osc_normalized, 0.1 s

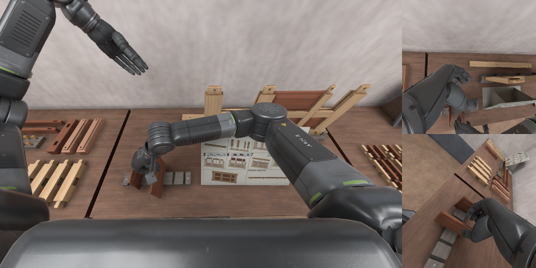R 247 193 165, 0 -10 -100, -1 100 -10, 30, tips 15 24 124, 21 69 126, 4 69 125, -12 70 122, -28 72 109. L 509 200 438, -35 -67 -65, -78 -18 61, 50, tips 15 -14 125, 21 -79 126, 4 -79 126, -12 -80 122, -27 -82 109. Base. Head 0 55. Camera 64 1 672, 57 0 -82, 0 -100 0

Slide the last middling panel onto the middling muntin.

[-0.001, 0.000, -0.076, 0.000, 0.000, 0.000, 0.38, 0.000, 0.000, 0.000, 0.000, 0.000, 0.000, 0.000, 0.000, 0.000, 0.000, 0.000, 0.000, 0.000, 0.000, 0.000, 0.000, 0.000, 0.000, 0.000, 0.000, 0.000, -0.04, 0.000, 0.000, 0.000, 0.000, 0.000, 0.000, 0.000, 0.000, 0.000, 0.000, 0.000, 0.000, 0.000, 0.000, 0.000, 0.000, 0.000, 0.000, 0.000, 0.000]
